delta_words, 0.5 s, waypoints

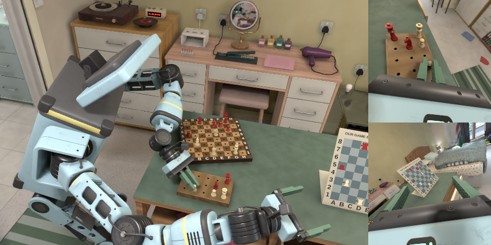R 357 680 527, 93 8 35, 34 15 -93, 110. L 55 874 773, 62 56 -55, -66 0 -75, 12. Base. Camera 1848, 1 60 80, 100 -2 0

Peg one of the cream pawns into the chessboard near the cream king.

R down 1 tipaway 1 L right 5 up 25 away 5 tipaway 0 close 12 B500500500
